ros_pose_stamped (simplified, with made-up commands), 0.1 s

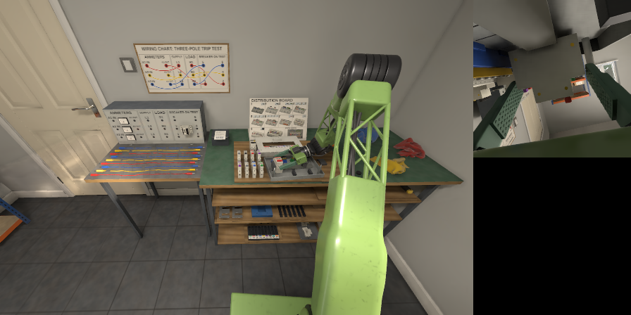R 784 4 69, -15 90 -41, -99 -16 0, 90. Base. Head 3 38. Camera 26 199 694, 78 4 -62, 6 -100 0
pose: {position: {x: 0.7844, y: 0.0038, z: 0.0693}, orientation: {x: -0.639, y: 0.544, z: 0.415, w: 0.352}}
gripper: {position: 0.0896}
base: {forward: 0.0000, left: 0.0000, turn_left: 0.000}
head: {pan: 0.056, tilt: 0.671}

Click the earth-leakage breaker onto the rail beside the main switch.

pose: {position: {x: 0.7854, y: 0.0048, z: 0.0943}, orientation: {x: -0.639, y: 0.544, z: 0.415, w: 0.352}}
base: {forward: 0.0000, left: -0.0002, turn_left: 0.000}
